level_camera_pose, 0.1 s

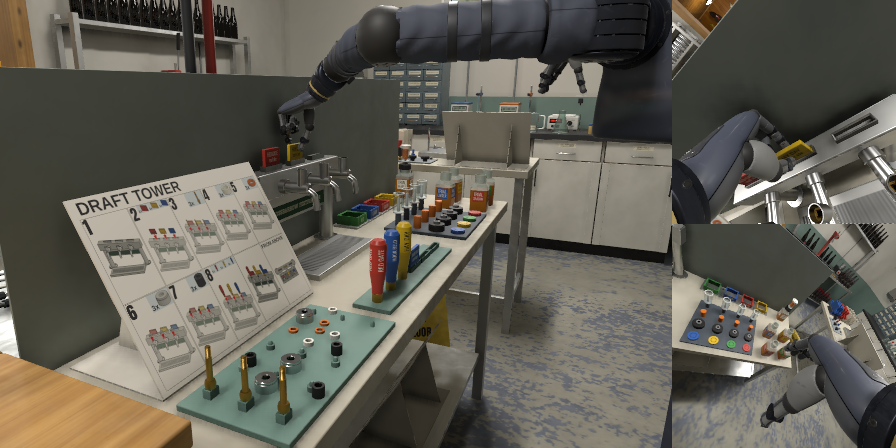R 632 7 1470, 0 100 0, -65 0 76, 96, tips 15 -12 123, 21 106 124, 4 106 125, -13 107 122, -28 104 102. L -99 135 1247, -9 99 5, 91 11 -40, 6, tips 15 -32 124, 16 -61 126, 6 -45 65, -10 -41 57, -22 -40 52. Base. Camera 1233, 0 26 97, 100 0 0
R658502618500600500435500576096t500500500i500500500m500500500r500500500l500500500 L475534562491599505591511460006t500500500i500500500m500500500r500500500l500500500 B500500500

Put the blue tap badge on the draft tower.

L475534562491599505591511460007i499499500m500500505r500501506l501501506
